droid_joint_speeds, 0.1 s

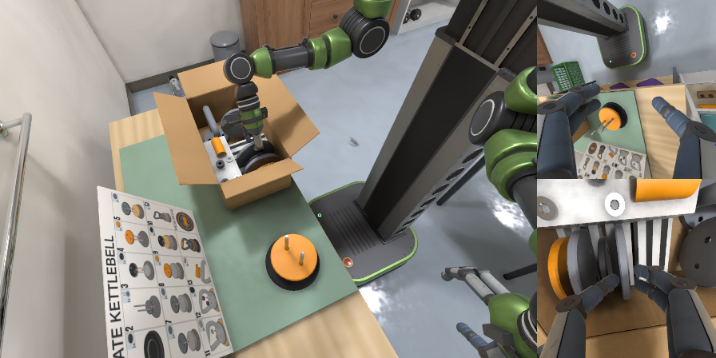R joints 5 -5 98 34 -95 87, 427 -205 155, 0 -11 -99, 0 -99 11, 19, tips 0 -19 145, 12 18 146, -12 18 146. L joints 46 -14 125 -6 -97 -157, 264 391 263, -15 -40 -90, 30 85 -43, 70, tips 0 44 145, 12 -43 147, -12 -43 147. Torso joints 780. Base. Camera 575 333 776, -18 -52 -83, -92 40 -5

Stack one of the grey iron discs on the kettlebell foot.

[0.00, 0.00, 0.00, 0.00, 0.00, 0.00, 0.84, 0.000, 0.000, 0.000, 0.000, 0.000, 0.000, 0.000, 0.000, 0.000, 0.00, 0.00, 0.00, 0.00, 0.00, 0.00, 0.44, 0.000, 0.000, 0.000, 0.000, 0.000, 0.000, 0.000, 0.000, 0.000, 0.000, 0.000, 0.000, 0.00]
